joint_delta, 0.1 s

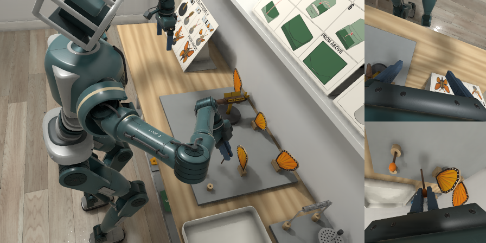R joints 110 63 -119 124 -121 93 -61, 435 -365 129, 32 -50 -80, 84 54 0, 11. L joints 123 48 -99 113 -63 96 -115, 380 182 279, 0 0 -100, 0 100 0, 110. Torso joints 350. Base. Camera -55 -879 1003, 33 60 -73, 92 -38 10

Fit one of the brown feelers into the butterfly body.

R494445547403579416389490 L501500501499501501500500 B500500500
